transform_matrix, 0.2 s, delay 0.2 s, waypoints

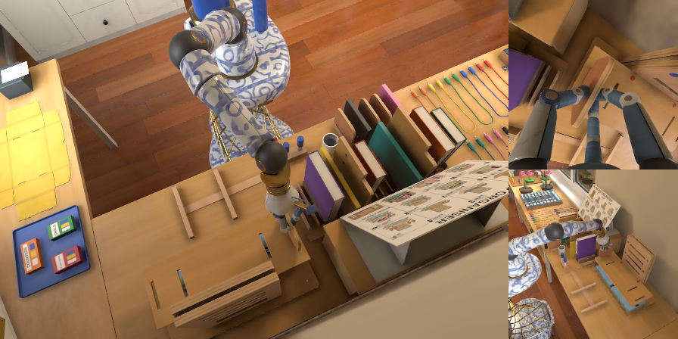R 694 -95 206, 39 -2 -92, 3 -100 3, 4, tips 0 -14 145, 5 5 143, -7 4 143. Base. Camera 929 -209 1129, -42 9 -90, 39 92 -9
matrix: 0.922 0.028 0.385 0.694 0.037 -0.999 -0.017 -0.095 0.384 0.030 -0.923 0.206; gripper: 0.004; thumb: 0.000 -0.014 0.145; index: 0.005 0.005 0.143; middle: -0.007 0.004 0.143
base: 0.000 0.000 0.000

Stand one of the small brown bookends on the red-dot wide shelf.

matrix: 0.919 0.037 0.394 0.694 0.046 -0.999 -0.013 -0.095 0.393 0.030 -0.919 0.195; gripper: 0.006; thumb: 0.000 0.011 0.128; index: 0.000 -0.013 0.135; middle: -0.001 -0.011 0.136
